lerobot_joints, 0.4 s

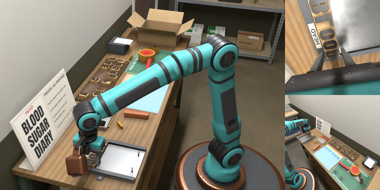R joints -15 11 100 0 69 -51, 722 181 38, 0 0 -100, -92 40 0, 53. Camera 662 1046 942, -13 -81 -57, -99 14 2
{"j1.pos": -15.3, "j2.pos": 10.6, "j3.pos": 100.1, "j4.pos": 0.2, "j5.pos": 69.1, "j6.pos": -51.2, "grip.pos": 48}

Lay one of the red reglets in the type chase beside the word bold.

{"j1.pos": -15.2, "j2.pos": 10.5, "j3.pos": 100.1, "j4.pos": 0.1, "j5.pos": 69.1, "j6.pos": -51.3, "grip.pos": 54}
